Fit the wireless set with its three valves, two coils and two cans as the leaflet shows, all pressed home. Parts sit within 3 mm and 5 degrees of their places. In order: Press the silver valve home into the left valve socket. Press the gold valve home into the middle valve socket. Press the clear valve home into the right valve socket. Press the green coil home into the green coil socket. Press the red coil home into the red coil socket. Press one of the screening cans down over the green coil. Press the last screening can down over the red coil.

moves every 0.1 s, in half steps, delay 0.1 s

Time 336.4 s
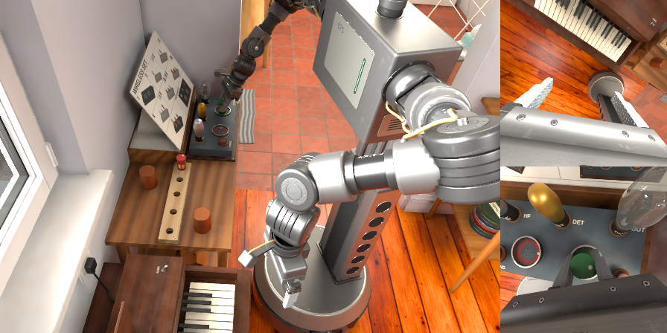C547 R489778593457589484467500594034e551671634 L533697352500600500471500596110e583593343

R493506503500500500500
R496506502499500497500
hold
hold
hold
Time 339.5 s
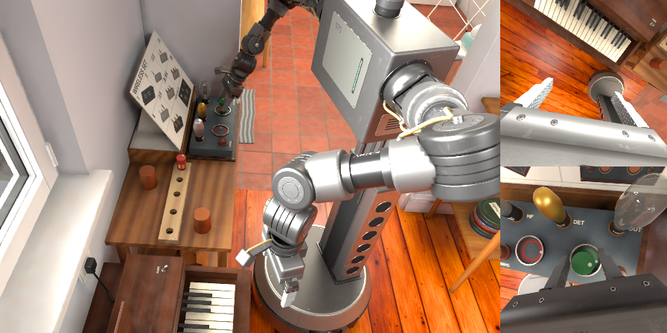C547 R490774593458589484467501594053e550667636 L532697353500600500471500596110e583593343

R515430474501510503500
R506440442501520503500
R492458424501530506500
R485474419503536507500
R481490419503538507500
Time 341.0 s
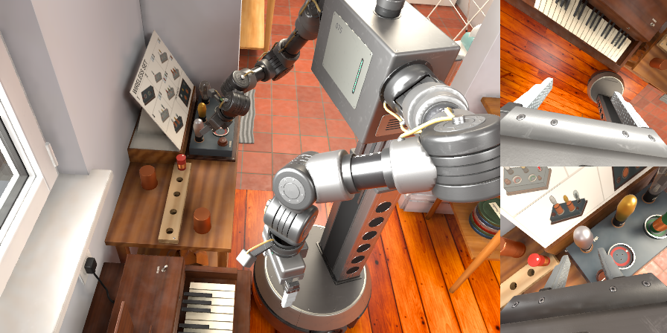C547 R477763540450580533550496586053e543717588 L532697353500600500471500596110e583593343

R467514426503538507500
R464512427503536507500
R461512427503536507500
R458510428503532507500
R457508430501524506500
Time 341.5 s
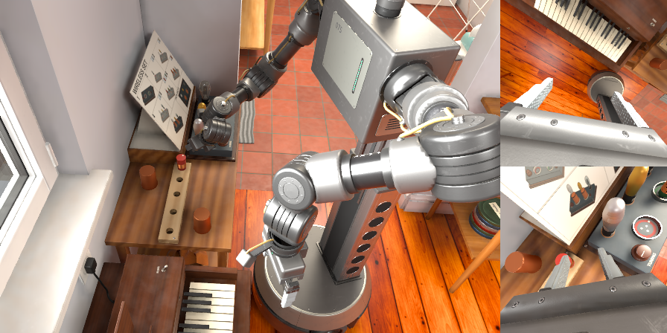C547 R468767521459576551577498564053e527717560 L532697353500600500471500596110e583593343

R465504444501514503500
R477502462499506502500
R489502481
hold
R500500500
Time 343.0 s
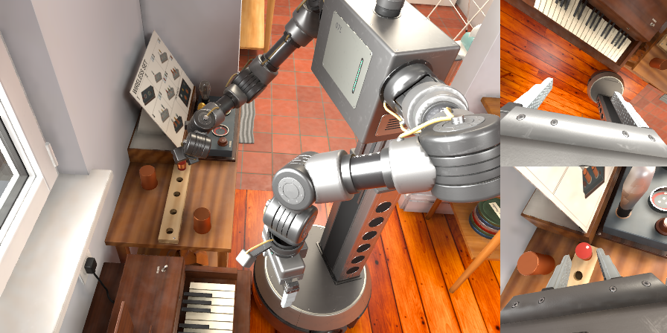C547 R459773513469579553586500550048e516711544 L532698353500600500471500596110e583593343

R490546522482520491500
R491540521487514494500
R492532516492506497500
R492524512
R495518511
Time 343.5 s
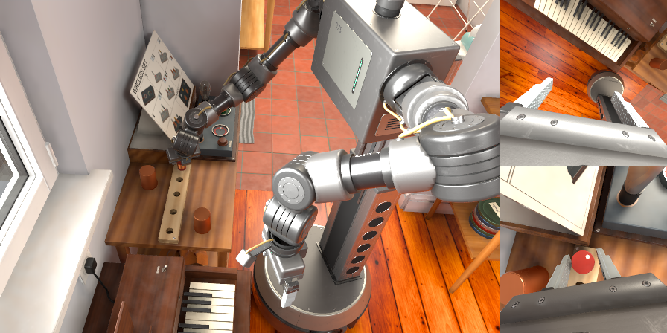C547 R456784518481587546592499539048e515711545 L532697353500600500471500596110e583593343

R498510506500500500500
hold
hold
hold
R500500500500500500475
hold
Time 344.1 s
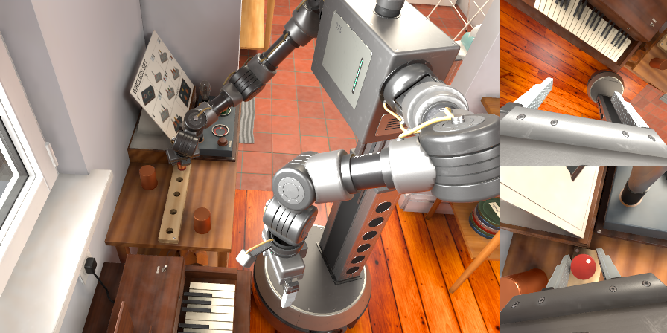C547 R455785519481587546592500539048e515710545 L532698353500600500471500596110e583593343

hold
hold
hold
hold
R500492500
R500480500
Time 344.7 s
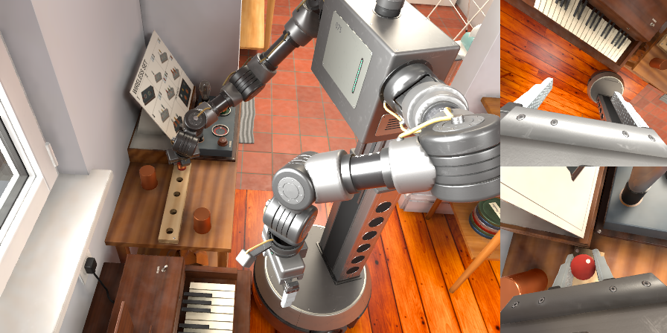C547 R455785519481587546592499539034e515710545 L532698353500600500471500596110e583593343

R503464502
R507448504
R519440512500494500500
R541438529500486500500
R558444547500480500500
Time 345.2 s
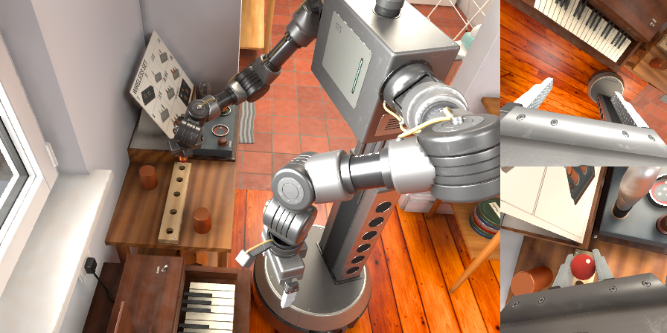C547 R458773520479587545591500542034e519714548 L531698353500600500471500596110e583593343

R566452559503476499500e590544548
R570462564503474499500
R570470569503474499500
R565480573503474499500
R563490579502474501500
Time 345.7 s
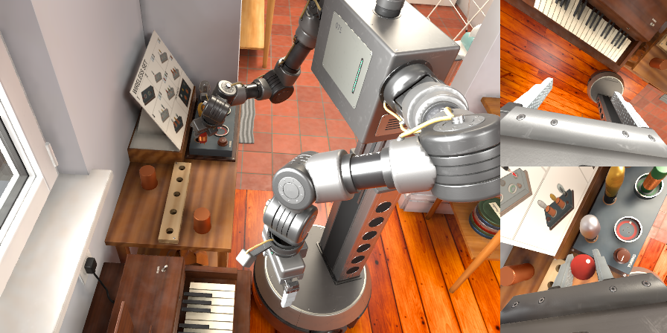C547 R475762536470587539579500561034e543724562 L532697353500600500471500596110e583593343

R556504583500472500500
R544518587500472500500e568482591
R529530581500476500500e538470596
R518536568501484498500e505456603
R510534551501490498500e484454592
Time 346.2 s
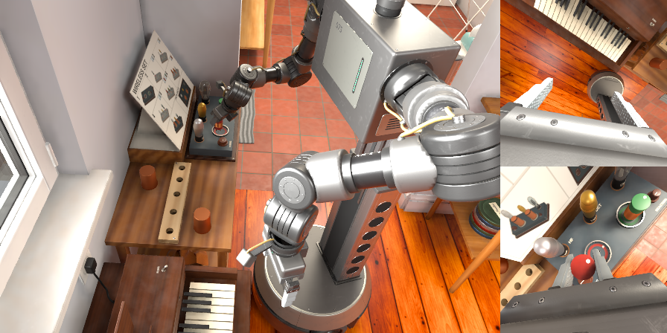C547 R487766558461586532563500578034e561722585 L532697353500600500471500596110e583593343

R504524531e479462562
R504514517e486478534
R503506507e495492511
Re499500502
hold
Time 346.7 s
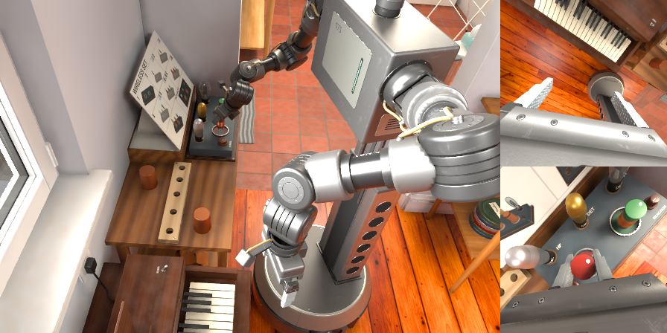C547 R488770564461587531561499579034e557713600 L532698353500600500471500596110e583593343

hold
hold
hold
hold
R500500500
R500504500500498500500
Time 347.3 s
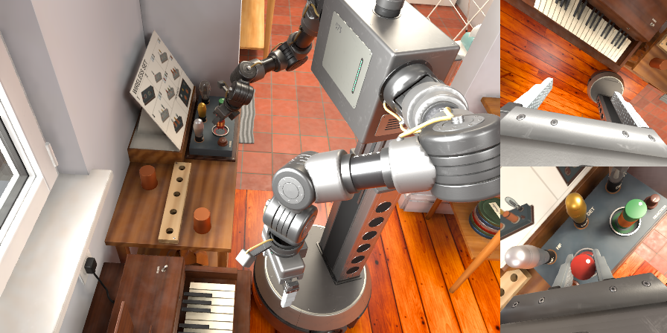C547 R488771564461587531561499579034e558713600 L532697353500600500471500596110e583593343

R499508502
R499512502
R499512502
R500512500
R500510500
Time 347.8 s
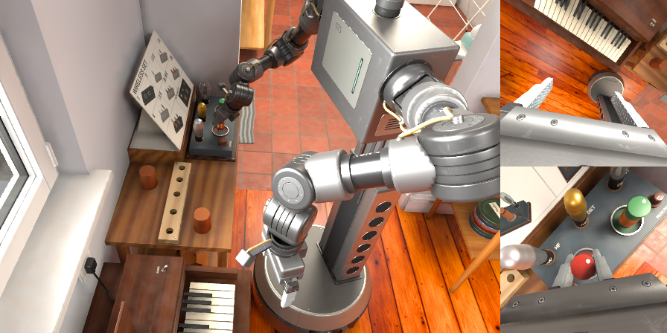C547 R488773564460587531560499580034e553710604 L532697353500600500471500596110e583593343

R501510498
R500512500
R500512500
R500512500
R500510500
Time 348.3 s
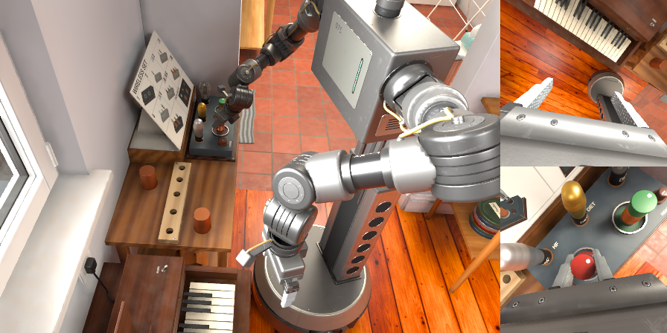C547 R488776564460587530560499580034e548707606 L532697353500600500471500596110e583593343

R500510500
R502512501
R502512501
R502516501498500499500
R500522500
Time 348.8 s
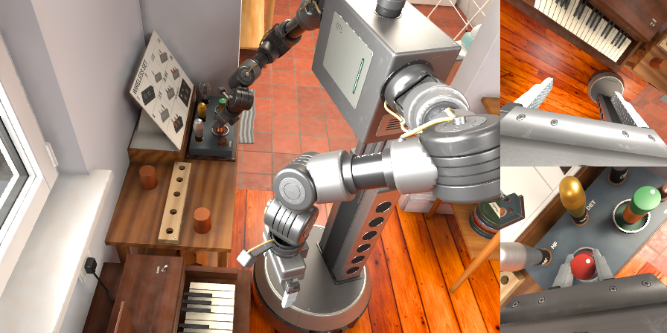C547 R488778564459586531560500580034e544704608 L532697352500600500471500596110e583593343

R500526500
R500530500
R499534502
R497504501499500497500
hold
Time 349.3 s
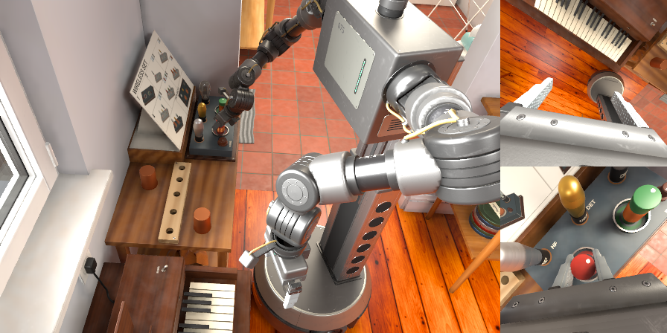C547 R488778564459586530560501580034e543703608 L533698352500600500471500596110e583593343

hold
hold
hold
L498502499
R499502502
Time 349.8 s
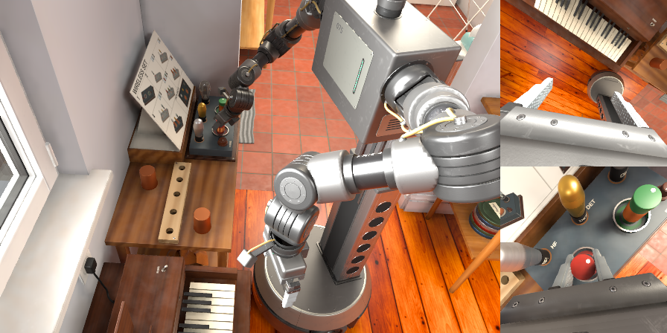C547 R488778564460586530560501580034e544704608 L532697353500600500471500596110e583593343

R500500500
R500498500
hold
hold
R500498500500500500500
hold
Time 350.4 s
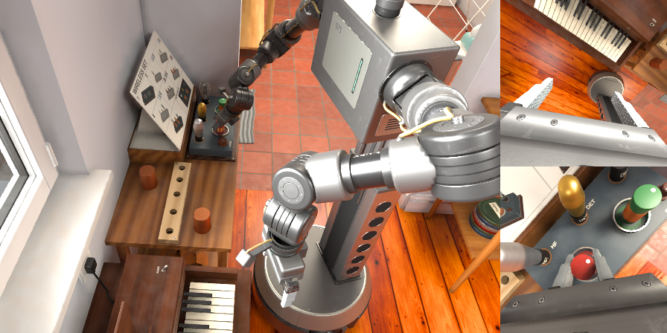C547 R488778564460586530560501580034e544704608 L532698353500600500471500596110e583593343

hold
hold
R500500500
hold
hold
hold
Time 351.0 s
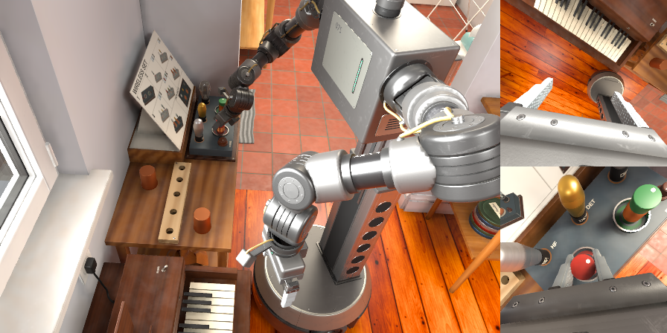C547 R488778564460586530560501580034e544704608 L532698353500600500471500596110e583593343

hold
R500500500500500500540
R500500500500500500540
R500500500500500500540
R502500501500500500531
hold
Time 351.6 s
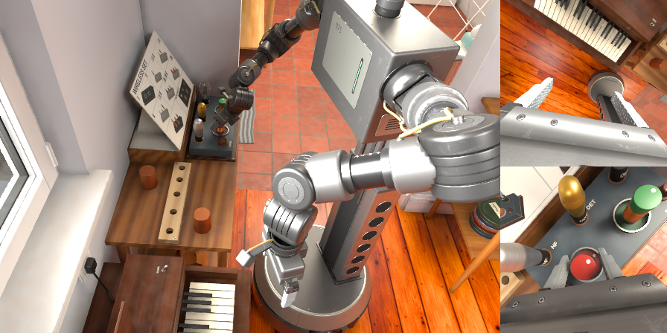C547 R488778564459586530560501580061e544704608 L532698353500600500471500596110e583593343

hold
R503494495
R507478493501498498500
R508456484
R507438474500498500500
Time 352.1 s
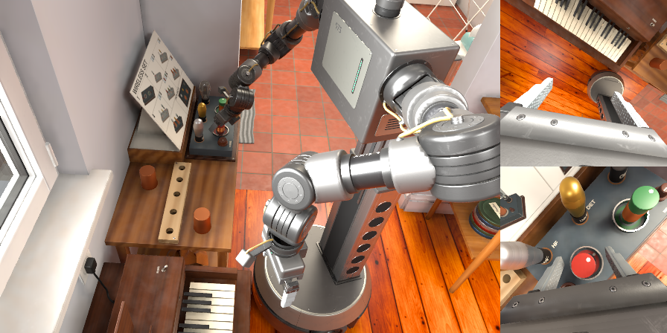C547 R488776563460587530560501580078e548706607 L532698353500600500471500596110e583593343

R497430460500494500500
R476432442503484499500
R451440421503474499500e493548381
R434454410502468501500e455530400
R428470409502468501500e435514427
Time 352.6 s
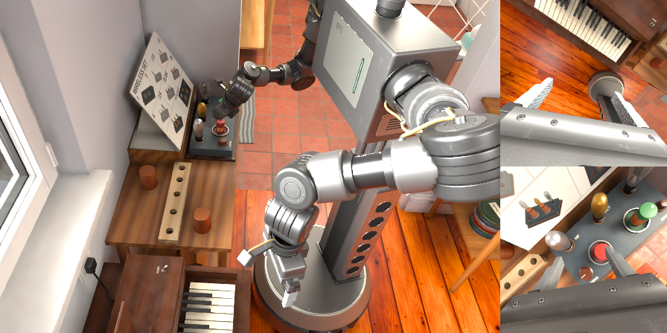C547 R485759550457587525550500586078e564724580 L532697353500600500471500596110e583593343

R424482408500466500500e419500448
R422492410500466500500e407488467
R422502410499466502500e396474488
R420512410499466502500e382458505
R419522415498466499500e377442518
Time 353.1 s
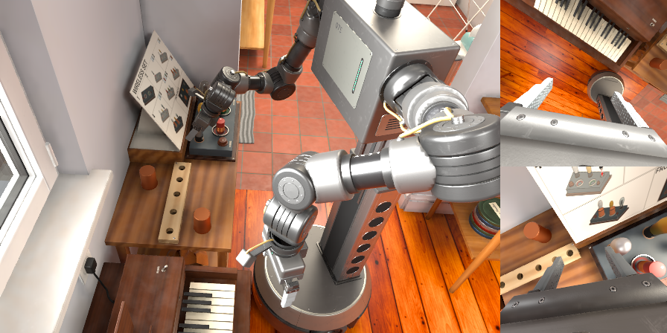C547 R465756526451587512522499598078e542723567 L532698353500600500471500596110e583593343

R418530421498466499500e379430518
R417536425498464499500
R422538433498468499500
R430534443498476499500
R443528456497486501500
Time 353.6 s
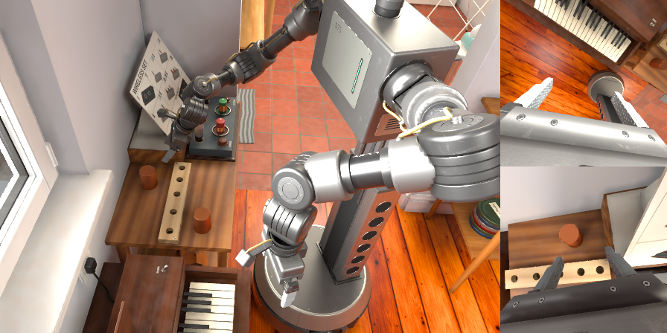C547 R443763505451587497492499600078e513707567 L532698353500600500471500596110e583593343

R460520470499492502500
R476512485
R490506494
hold
hold
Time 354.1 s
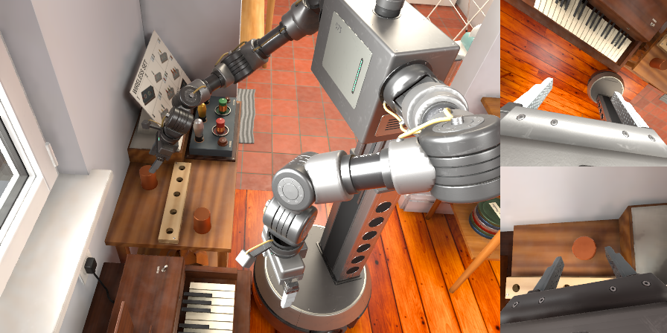C547 R433768498451587494485498599078e506703559 L532698353500600500471500596110e583593343

R502500501
hold
hold
hold
R494514501498496499492
R488532500498492499500
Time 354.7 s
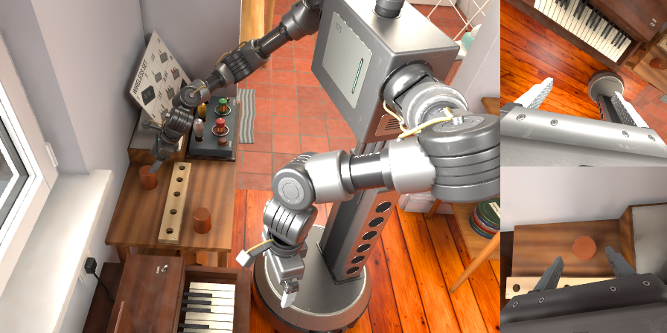C547 R433768498451587493484499599078e506703559 L532698353500600500471500596110e583593343

R481554497500484500500
R474566495500476500500
R473560494499480502500
R475548494499486502500
R483534494
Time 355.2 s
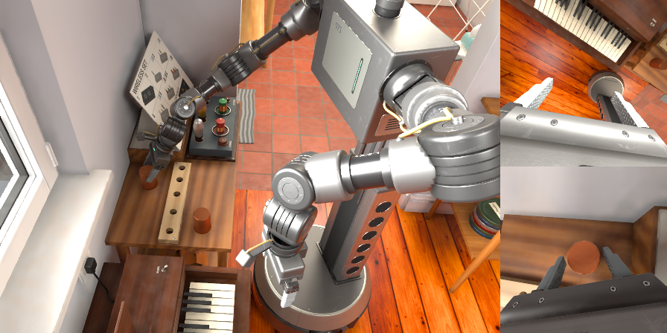C547 R428783497452587485470499595070e504701553 L532698353500600500471500596110e583593343

R486522496
R495512497
hold
hold
hold
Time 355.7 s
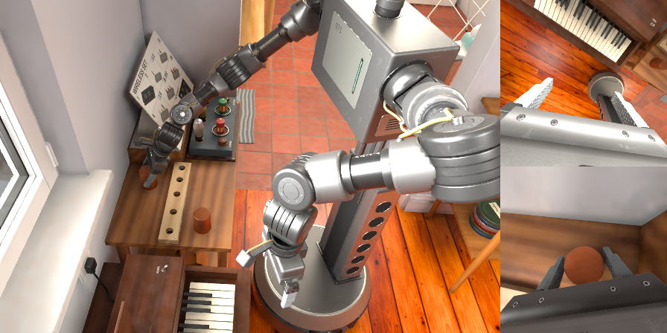C547 R425787497452587484468500595070e503700546 L532698353500600500471500596110e583593343

R500500500500500500475
hold
hold
hold
hold
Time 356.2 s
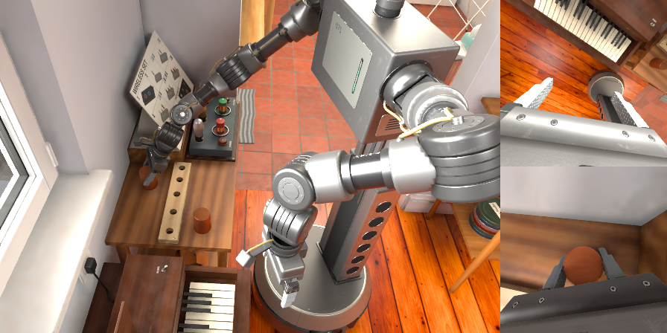C547 R425787497453587484468499595056e503700546 L532698353500600500471500596110e583593343

hold
R502490501
R503474502e494494527
R513456509
R534438522
R559434533
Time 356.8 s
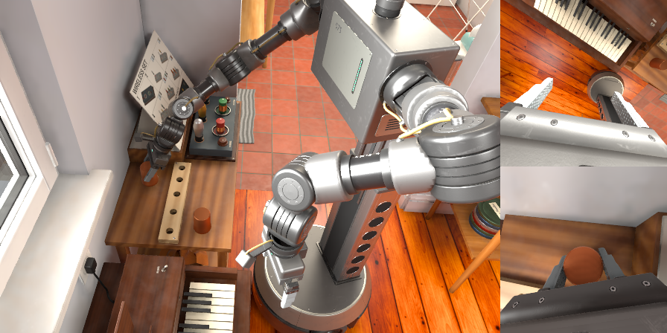C547 R427780498452587485468499595056e502700552 L532698352500600500471500596110e583593343

R577438543
R590446546
R597454546e543510585
R597464546e544508576
R599470549499502497500e549506572
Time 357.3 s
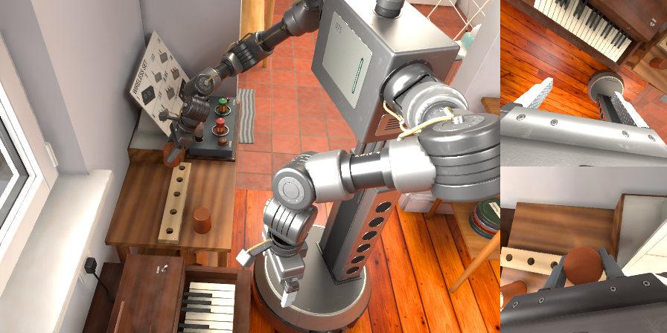C547 R449765509452586484468499595056e512703577 L532698353500600500471500596110e583593343

R597474555e551502568
R595476563500502500500e551494573
R588480571
R580484580
R569484592
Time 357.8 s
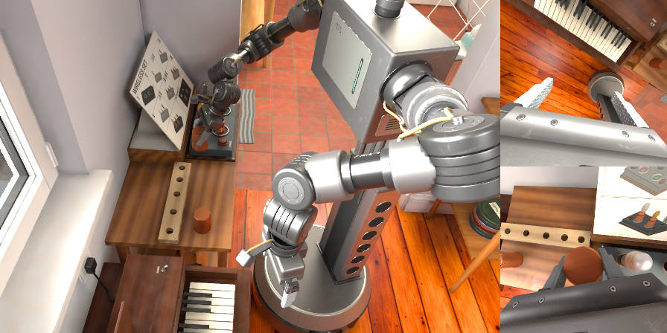C547 R473759525452586485469500595056e525702597 L532698353500600500471500596110e583593343

R555484599501502498500
R543482606
R535482608
R527482610
R519484612500502500500
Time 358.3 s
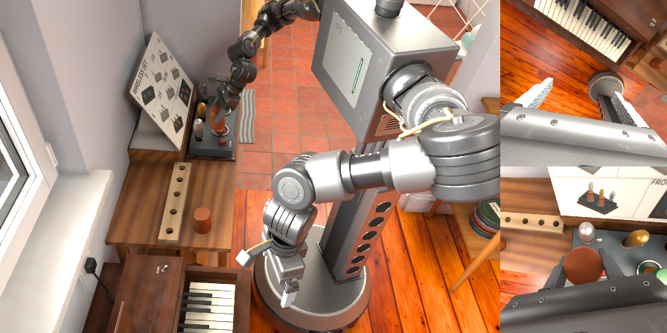C547 R486754552453587486470499595056e538685622 L532698353500600500471500596110e583593343

R512486610
R509488612
R504492612
R501500610
R501518591
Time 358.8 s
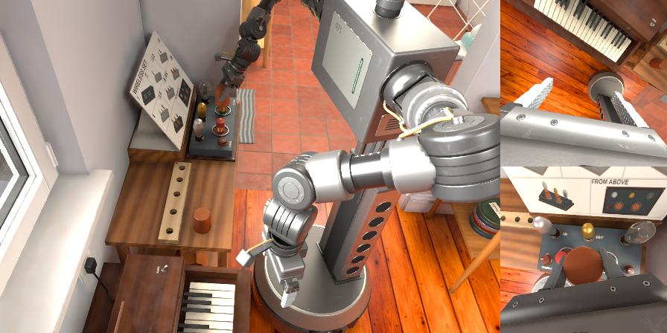C547 R488751582453587486471500596056e544653638 L532698353500600500471500596110e583593343

R500542559
R500558533
R501566513
R501560503
R501546498
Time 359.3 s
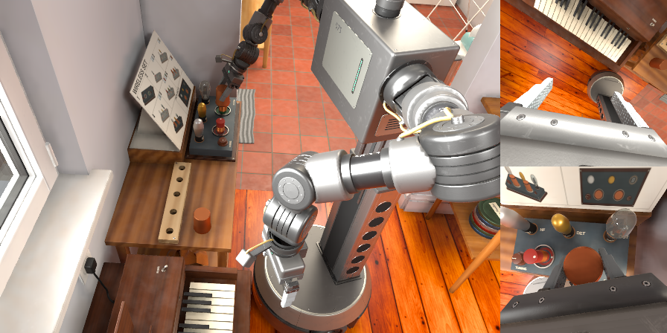C547 R488764593452587486471500596056e546654638 L532698353500600500471500596110e583593343

R501526498
hold
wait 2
R500500500
hold
hold
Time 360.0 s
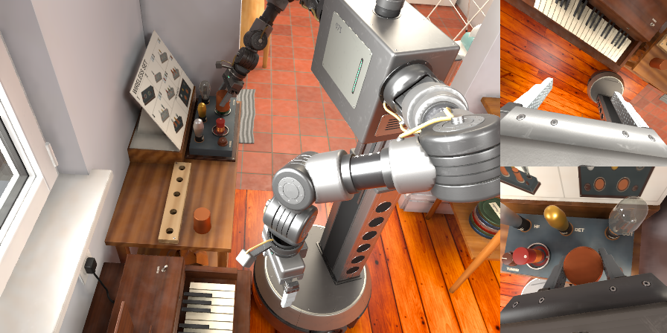C547 R488769593452587486471499596056e548661637 L532698353500600500471500596110e583593343

hold
R500502500498500503500
R501504498497500508500
R503508499497500512500
R502508501496500514500e513514499
R502508501497500512500
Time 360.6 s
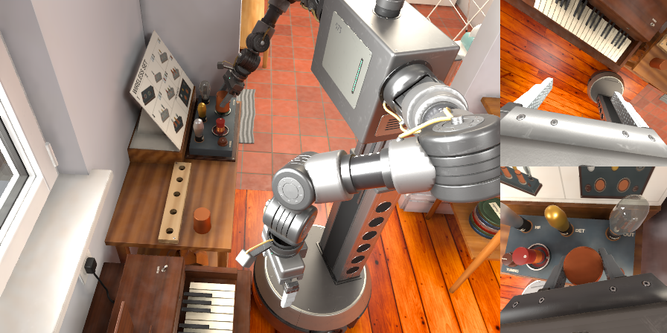C547 R488770593448584485471500596056e550663637 L532698353500600500471500596110e583593343

R502506501
hold
R504502500499500502500
R506504502
R506506502500500496500
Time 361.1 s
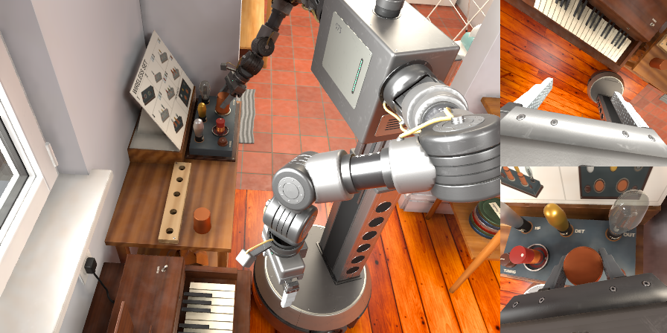C547 R489771593443581483471499596056e552665637 L532698353500600500471500596110e583593343

R503506499504500491500
R498506499505500489500
R497506498503500488500
R496506500501500491500
R497506501
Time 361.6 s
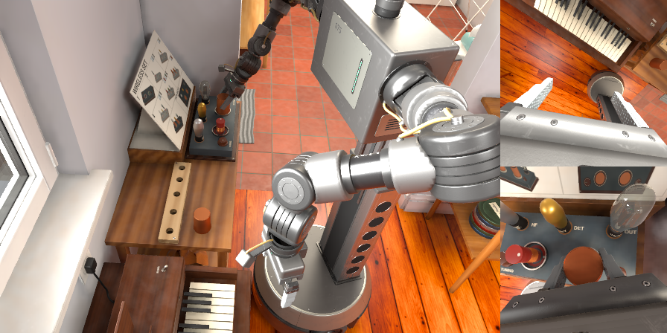C547 R489773593449585485471499596056e550665636 L532698353500600500471500596110e583593343

R498508499501500498500
R500510500
R500514500
R500518500
R500522500
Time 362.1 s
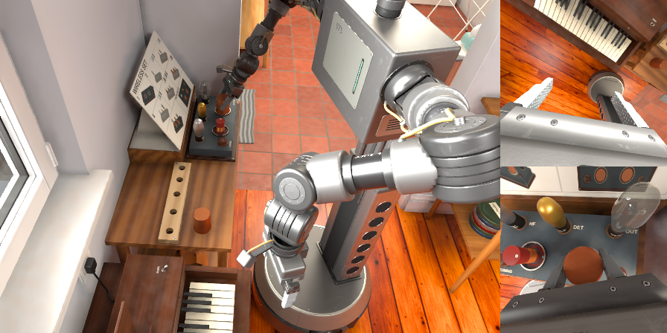C547 R488774593451586486471499596056e550667636 L532698352500600500471500596110e583593343

R500526500
R502528501
R502534501
R502538501
R495504504
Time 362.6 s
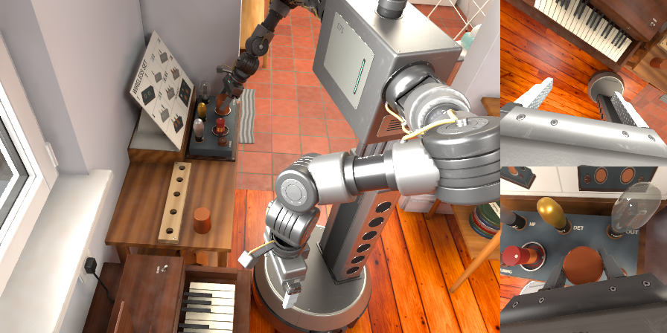C547 R488774593450586485471499596056e550667636 L533698352500600500471500596110e583593343

hold
L495498504
R494500501500500500500
hold
hold
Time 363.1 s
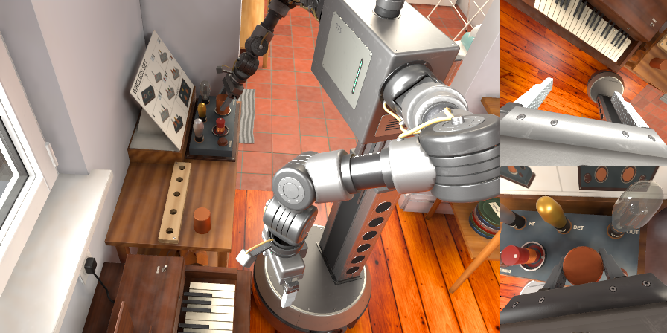C547 R488774593451586485470500596055e550667636 L532698353500600500471500596110e583594343

R496498502
R496496502
hold
hold
R500500500
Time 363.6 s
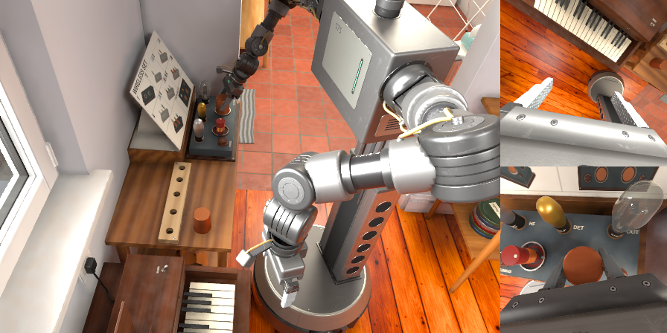C547 R488774593451586485470500596055e550667636 L532698353500600500471500596110e583594343

hold
hold
hold
R500500500500500500523
hold
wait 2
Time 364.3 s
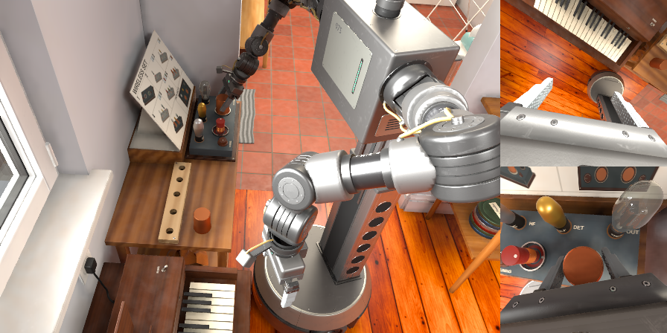C547 R488774593451586485470500596072e550667636 L532698353500600500471500596110e583594343

hold
hold
R502494501
R505478503
R511460505
R519440503
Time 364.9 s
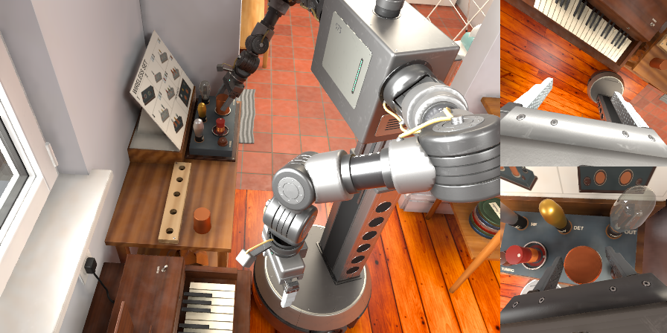C547 R489771594451586485471500596078e550665637 L532698353500600500471500596110e583594343

R521430490
R513434458500496500500
R501450425499490502500
R491470404499486502500
R488486393499484502500
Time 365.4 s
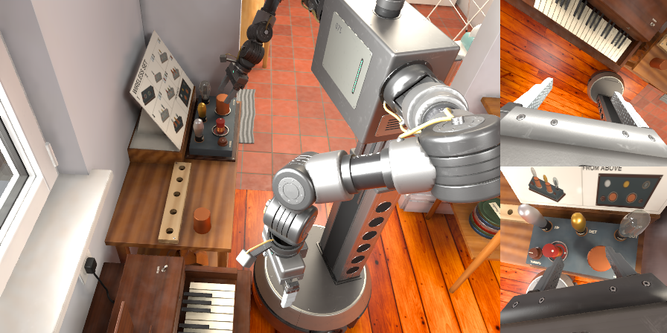C547 R492756583451586483466500594078e545651639 L532698353500600500471500596110e583594343

R487498391499482502500
R488504390497480501500
R489508388497480501500
R490510389499480502500
R490514389499480502500
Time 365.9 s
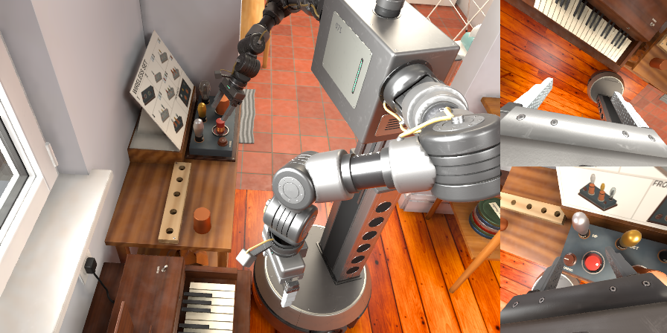C547 R489757554454585474451500587078e546674632 L532698353500600500471500596110e583593343

R490514389498482503500
R492516390497482501500
R494516391497482501500
R493516393499480502500
R494516391499480502500
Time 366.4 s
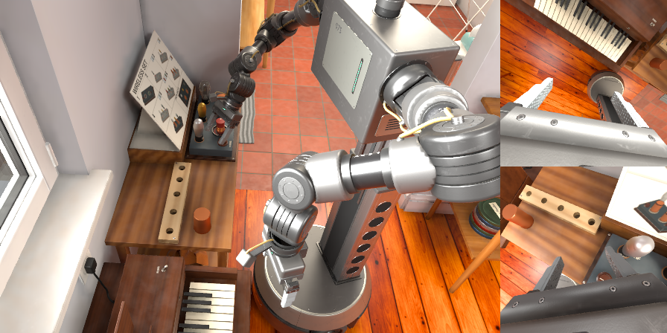C547 R486761525458583465437501577078e540697614 L532698353500600500471500596110e583594343

R496516391499482502500
R496516391499482502500e471544419
R496516391498482503500e470538417
R496514391498482503500
R499514390497480501500
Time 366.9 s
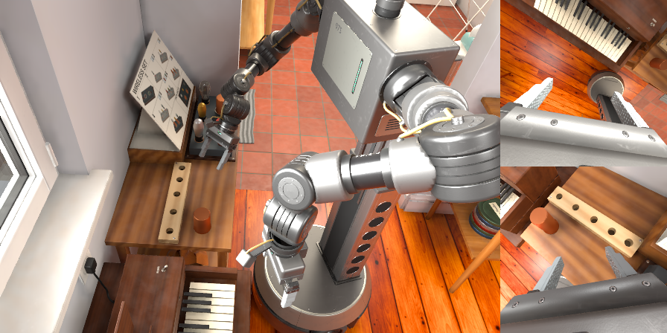C547 R485765496463582457424500565078e532710592 L532698353500600500471500596110e583594343

R496512391497482501500
R496512391499484502500
R498510396499486502500
R498506411499490502500
R497502427
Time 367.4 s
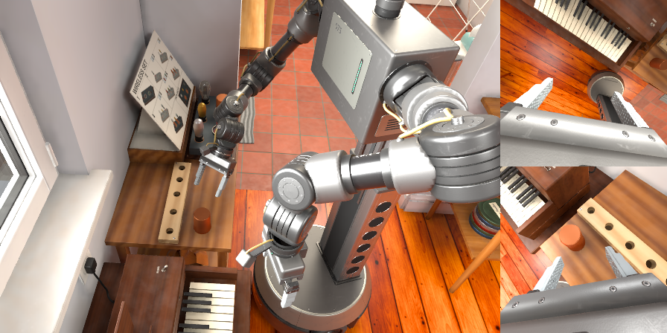C547 R484768467469581451415500553078e526716568 L532698353500600500471500596110e583594343

R498500451500498500500
R498500473
R499500490
hold
hold
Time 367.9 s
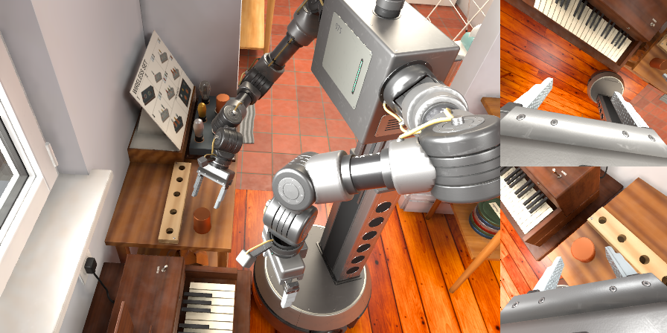C547 R484769458469581450414499552078e524717557 L532698353500600500471500596110e583594343

hold
R500500500
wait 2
R497514493500500500492
R495532485
R492550476
R486558470e495498463
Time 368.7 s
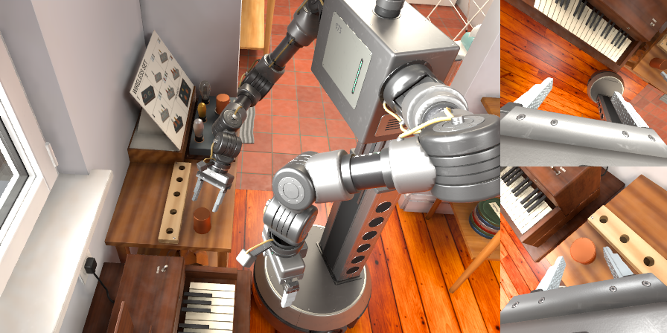C547 R483773456469581450414500552070e524717555 L532698353500600500471500596110e583594343

R486556470
R486546474
R490532482
R493522488
R496510495
